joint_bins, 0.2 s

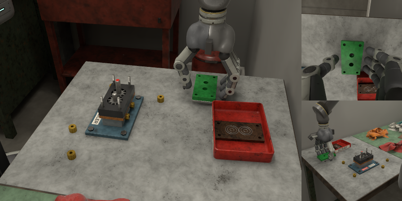R joints -9 55 11 79 -27 56 2, 689 173 35, 0 0 -100, 100 10 0, 72, tips 0 -49 176, 30 46 178, 0 46 178, -30 46 178. Torso joints 770. Base. Camera 780 -533 512, -26 75 -60, 95 31 -3

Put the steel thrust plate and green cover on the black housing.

128 131 128 127 128 125 129 121 128 128 128 128 128 128 128 128 128 128 128 128 128 128 128 128
